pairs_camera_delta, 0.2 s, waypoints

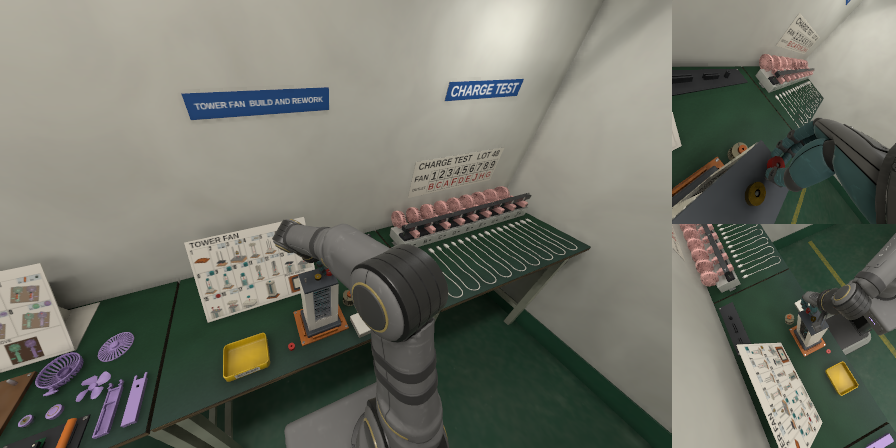R -21 140 678, -1 80 60, 87 -29 39, 13, tips 14 25 105, 21 49 105, 5 52 105. Base. Camera 776, 0 -80 -60

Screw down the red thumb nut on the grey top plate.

position x=+1 y=+0 z=+0 rotation rx=+0.0 ry=+26.3 rz=+19.1 grip=-13 thumb thumb_x=+2 thumb_y=+15 thumb_z=-4 index index_x=-2 index_y=-7 index_z=-3 middle middle_x=+0 middle_y=-6 middle_z=-3 | base forward=+0 left=+0 turn_left=+0.0
